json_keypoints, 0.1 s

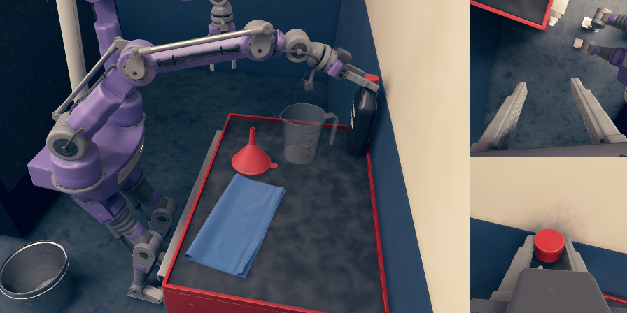R 806 -10 221, 88 17 -44, 19 -98 0, 38. L 351 156 152, 0 0 -100, -91 -40 0, 62. Camera 626 -988 712, -16 76 -63, 98 20 -1
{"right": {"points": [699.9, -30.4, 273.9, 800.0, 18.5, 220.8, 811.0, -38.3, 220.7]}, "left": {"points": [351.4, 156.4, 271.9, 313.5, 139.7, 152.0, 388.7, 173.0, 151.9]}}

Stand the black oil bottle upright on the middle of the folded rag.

{"right": {"points": [697.4, -30.9, 291.9, 798.7, 14.3, 239.7, 808.2, -34.9, 239.6]}, "left": {"points": [350.0, 156.4, 272.2, 312.2, 139.7, 152.3, 387.4, 173.0, 152.2]}}
